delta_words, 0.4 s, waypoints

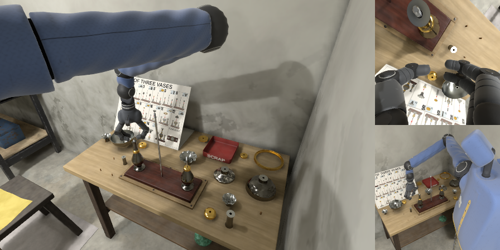R -287 630 857, -4 100 1, -100 -4 -4, 29, tips 0 -27 158, 15 24 160, -15 25 160. Base. Camera 1493, -1 54 84, 100 2 0

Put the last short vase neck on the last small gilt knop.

R left 57 down 64 near 30 tipnear 1 ccw 15 tipright 1 open 1t500500500i500500500m500501500 B500500500
